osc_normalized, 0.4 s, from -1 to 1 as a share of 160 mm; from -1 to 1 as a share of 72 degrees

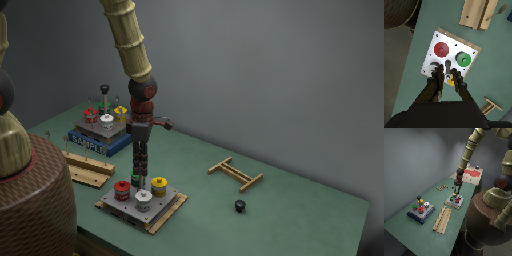R 419 -108 157, 0 0 -100, 80 59 0, 22. Base. Camera -297 -838 896, 69 52 -50, 64 -77 8

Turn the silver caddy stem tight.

[0.002, -0.002, 0.002, -0.001, 0.002, 0.254, 1.00, 0.000, 0.000, 0.000]
